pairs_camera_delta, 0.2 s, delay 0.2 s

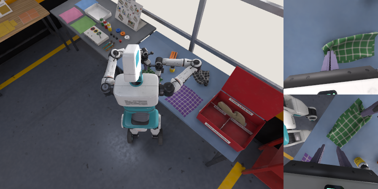R 167 -154 1659, 8 49 87, 28 -85 45, 50. L 44 -274 1811, 8 48 87, 61 67 -42, 3. Base. Camera 1489, -8 -48 -87

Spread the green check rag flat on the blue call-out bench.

R: position x=+0 y=+0 z=+0 | L: position x=+5 y=-3 z=-24 rotation rx=-0.1 ry=+0.0 rz=+0.0 grip=+2 | base forward=+0 left=+0 turn_left=+0.0
